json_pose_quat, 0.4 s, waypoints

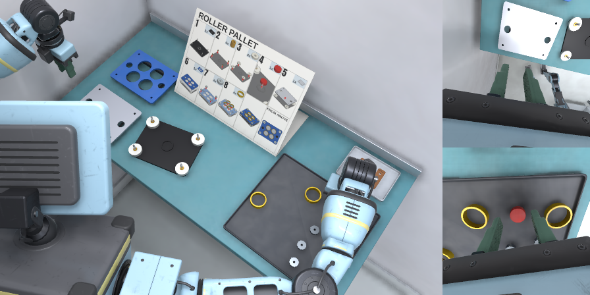R 443 -658 44, 1 1 -100, -29 -96 -1, 50. L 622 159 252, 1 0 -100, -44 -90 -1, 27. Base. Camera -94 -442 1231, 48 11 -87, 19 -98 -2
{"right": {"position": [0.443, -0.658, 0.044], "rotation": [0.005, -0.989, 0.145, -0.005], "gripper": 0.050}, "left": {"position": [0.622, 0.159, 0.252], "rotation": [0.002, -0.974, 0.229, -0.003], "gripper": 0.027}, "base": [0.000, 0.000, 0.000]}

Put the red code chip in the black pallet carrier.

{"right": {"position": [0.442, -0.659, 0.037], "rotation": [0.001, -0.989, 0.150, -0.001], "gripper": 0.041}, "base": [0.000, 0.000, 0.001]}
